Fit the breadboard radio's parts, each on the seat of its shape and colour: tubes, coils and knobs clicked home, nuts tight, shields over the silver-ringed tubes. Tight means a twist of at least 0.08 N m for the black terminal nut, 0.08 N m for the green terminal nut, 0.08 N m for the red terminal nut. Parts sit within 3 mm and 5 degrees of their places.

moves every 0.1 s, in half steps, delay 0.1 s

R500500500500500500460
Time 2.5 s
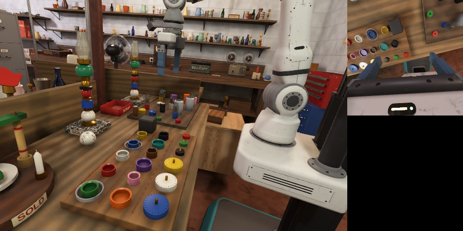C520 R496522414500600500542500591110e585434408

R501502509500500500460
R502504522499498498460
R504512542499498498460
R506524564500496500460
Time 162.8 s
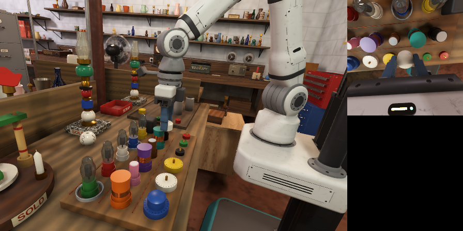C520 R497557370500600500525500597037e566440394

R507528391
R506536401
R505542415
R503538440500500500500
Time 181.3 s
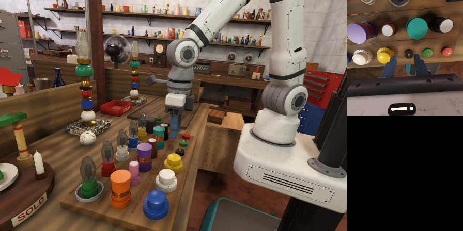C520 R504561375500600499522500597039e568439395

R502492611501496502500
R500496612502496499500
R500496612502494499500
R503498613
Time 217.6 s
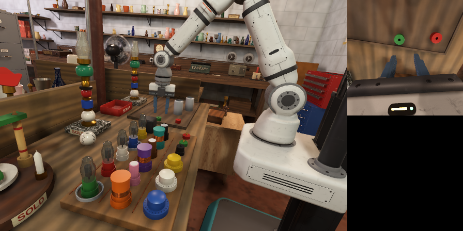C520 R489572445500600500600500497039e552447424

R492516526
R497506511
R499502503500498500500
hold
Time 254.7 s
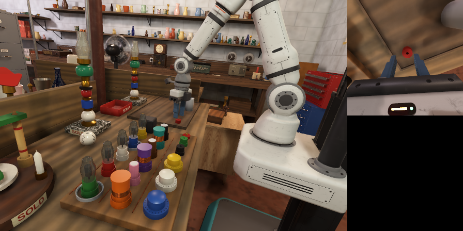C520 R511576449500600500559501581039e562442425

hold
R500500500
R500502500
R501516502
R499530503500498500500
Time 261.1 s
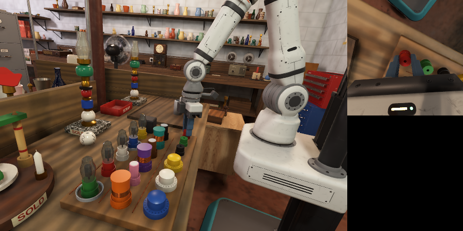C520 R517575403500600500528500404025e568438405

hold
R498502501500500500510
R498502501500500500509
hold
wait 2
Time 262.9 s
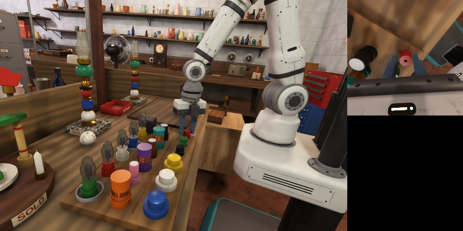C520 R517575403500600500589500546034e568438405

R500498500500388500500
R500498500499388498500
R500500500499386498500
R500500500498386501500
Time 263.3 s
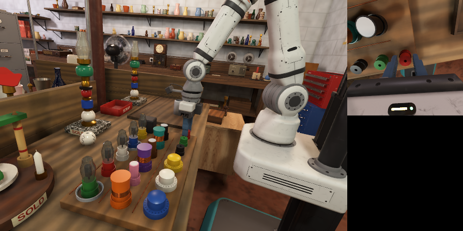C520 R517575403500600500526500596034e568438405

R500500500498386501500
R500500500500386500500
R500500500500386500500
R500500500500388500500
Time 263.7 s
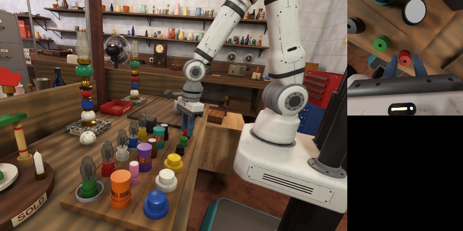C520 R517575403500600500446500584034e568438405

R500500500500388500500
R500500500500386500500
R500500500498386501500
R500498500498386501500
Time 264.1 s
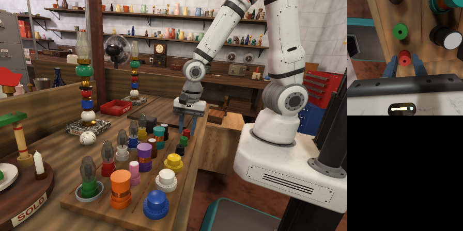C520 R517575403500600500402500518034e568438405

R500500500500386500500
R500500500500386500500
R500500500500388500500
R500498500498388501500
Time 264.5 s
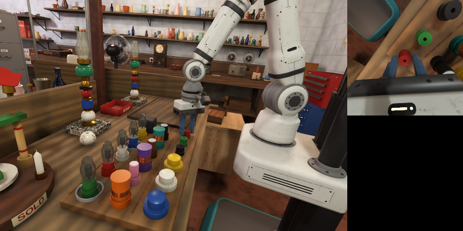C520 R517575403500600500420500440034e568438405

R500500500498386501500
R501500502500410500500
R500500500500456500500
R500500500500488500500
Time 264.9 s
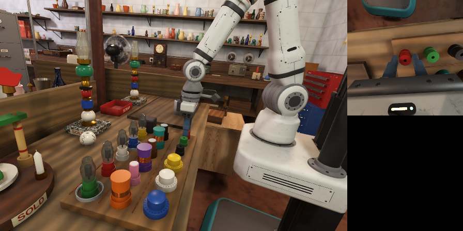C520 R517575404500600500478500402034e568438405

R500500500
R500500500500500500466
hold
hold
hold
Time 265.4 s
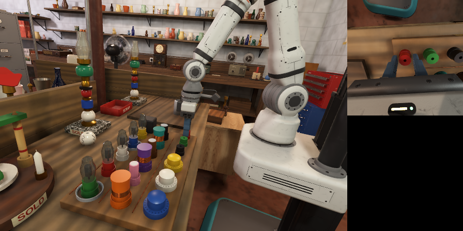C520 R517575403500600500480500402034e568438405

hold
hold
R500500500500526500500
R500500500500570500500
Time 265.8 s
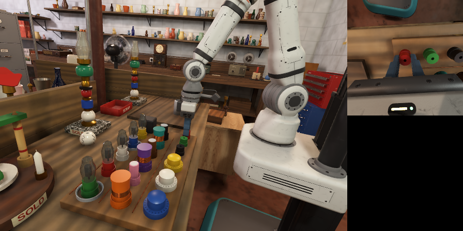C520 R517575403500600500480500402025e568438405

R500500500500600500500
R500500500500612500500
R500500500502614499500
R499500498502614499500
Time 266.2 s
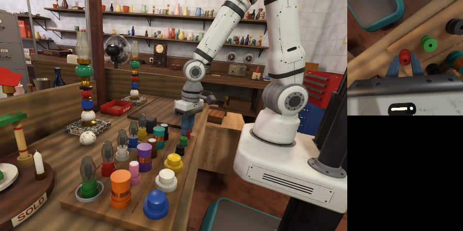C520 R517575404500600499426500433025e568438406

R499500498502612499500
R499500498502612499500
R499500498502614499500
R497500499500614500500
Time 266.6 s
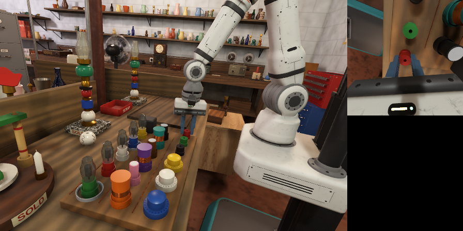C520 R517575404500600500400500509025e568438405

R497500499500614500500
R497500499500614500500
R497500499500614500500
R497500499502614499500
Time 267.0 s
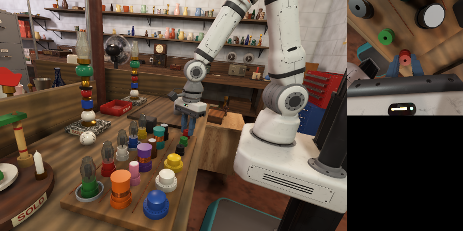C520 R517575404500600500440500580025e568438405

R496500500500614500500
R496500500500612500500
R496500500500612500500
R496500500500614500500
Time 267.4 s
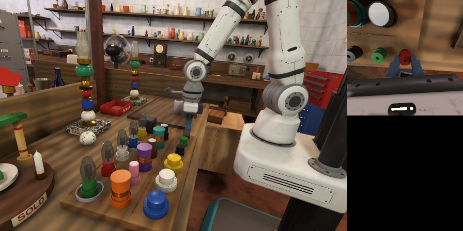C520 R517575403500600500518500598025e568438405

R497500502502614499500
R497500502502614499500
R497500502502614499500
R497500502502614499500
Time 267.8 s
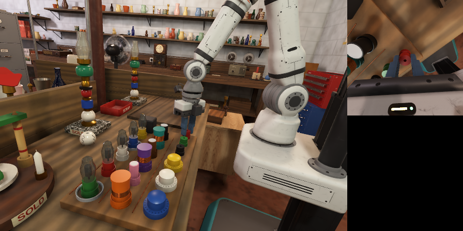C520 R517576403500600500585500553025e568438405

R498500504502614499500
R498500504502614499500
R499500503502612499500
R499500503502612499500
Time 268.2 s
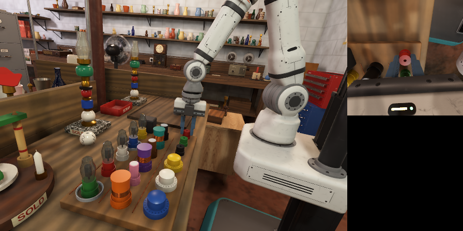C520 R517576403500600500593500464025e568438405

R499500503501614497500
R499500503501614497500
R499500503501588497500
R501500502500544500500
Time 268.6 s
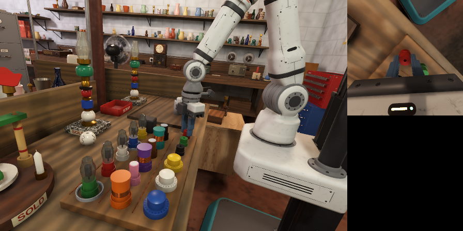C520 R517576403500600500546500411025e568438405

R501498502500514500500
hold
hold
R501498502500498500510
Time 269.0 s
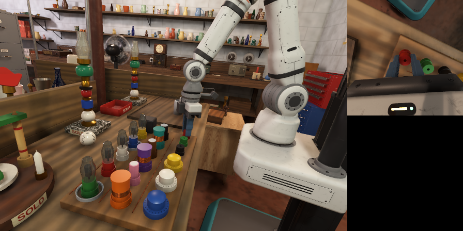C520 R517576403500600500527500404025e568438405

R501498502500498500509
hold
R500500500
R500500500500474500500
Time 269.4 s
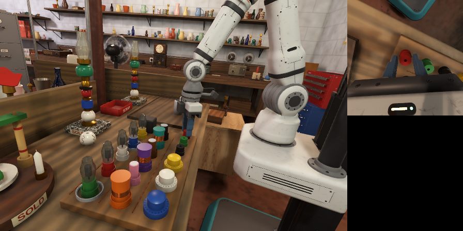C520 R517575404500600500527500404034e568438405

R500500500500430500500
R500500500500400500500
R500500500500388500500
R500500500500386500500
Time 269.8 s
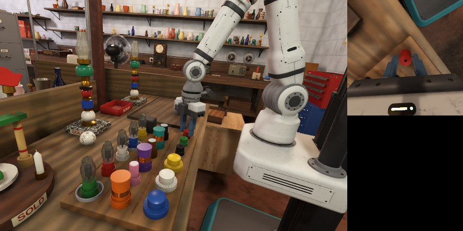C520 R517576403500600500572500431034e568438405

R500500500500386500500
R500500500500388500500
R500500500499388498500
R500500500499386498500
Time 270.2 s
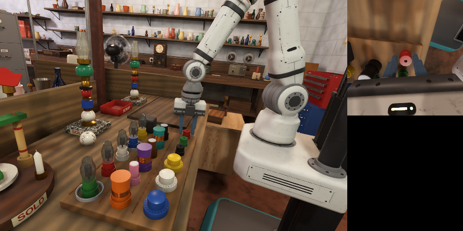C520 R517576403500600500600500506034e568438405

R500500500500386500500
R500498500498386501500
R500498500498386501500
R500500500500388500500
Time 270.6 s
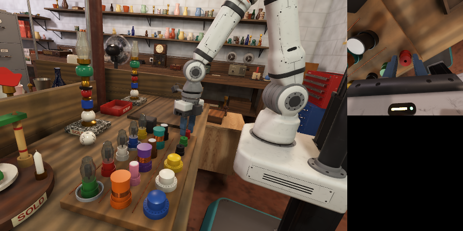C520 R517575403500600500563500578034e568438405

R500500500500388500500
R500500500500386500500
R500500500500386500500
R502500499500386500500
